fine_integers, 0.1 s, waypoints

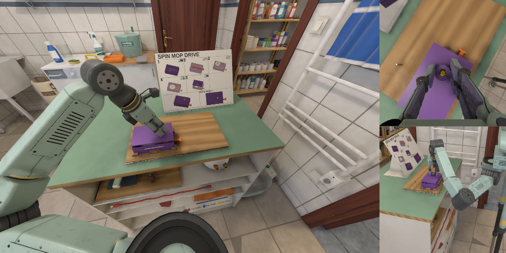R 612 20 91, 21 -38 -90, -88 -47 -1, 29. Camera 237 -18 424, 72 -16 -68, -22 -98 0
61195,1988,9144,24544,-14763,5690,2897

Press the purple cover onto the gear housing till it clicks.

61148,1926,8395,24587,-14572,5611,0
